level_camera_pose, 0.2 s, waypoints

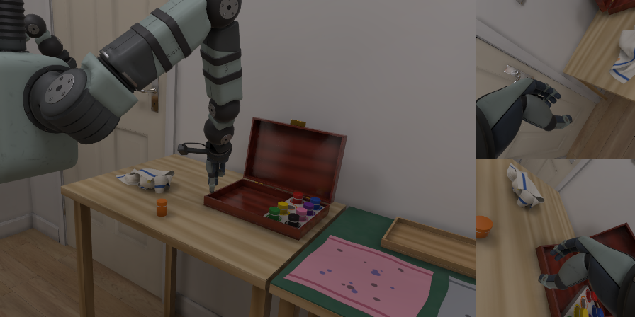R -40 376 951, 2 100 0, -2 0 100, 40, tips 13 13 105, 20 66 105, 5 66 105, -8 34 55. L -499 240 1284, 0 100 0, -76 0 -66, 36, tips 13 -15 104, 18 -64 106, 4 -64 105, -10 -64 102. Base. Camera 470, 2 30 95, 100 -8 0
R490594488502600500498500600040t500500500i500500500m500500500r500500500 L375560571500600500424500434036t500500500i500500500m500500500r500500500 B500500500

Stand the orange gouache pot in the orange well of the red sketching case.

R482594487501600500482500598040t499500500
